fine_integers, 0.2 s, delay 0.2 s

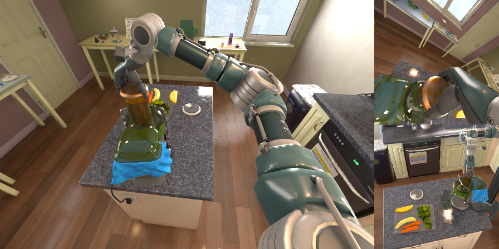R 629 -90 419, -4 -1 -100, 76 65 -4, 86, tips 15 -8 124, 21 94 125, 4 92 125, -13 92 122, -28 99 105. Base. Head -28 45. Camera 125 -43 724, 62 -33 -71, -47 -88 0
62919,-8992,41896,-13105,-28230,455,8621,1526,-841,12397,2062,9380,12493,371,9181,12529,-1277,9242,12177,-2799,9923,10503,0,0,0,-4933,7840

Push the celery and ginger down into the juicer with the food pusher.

62995,-9034,41672,-13128,-28270,335,7056,1755,4666,12197,2050,6642,12394,378,8066,12392,-1264,8510,12174,-2797,9926,10501,1,7,0,-4937,7840
